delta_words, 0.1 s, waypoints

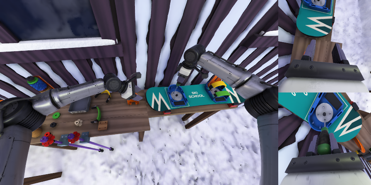R 271 440 418, 0 100 0, -57 0 -82, 29. L -5 454 306, 70 71 8, 11 0 -99, 50. Base. Head -6 55. Camera 661, 0 82 57, 100 0 0

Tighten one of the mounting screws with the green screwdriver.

R left 1 down 2 tipaway 1 cw 18 close 28 L right 0 B500500500 E495500
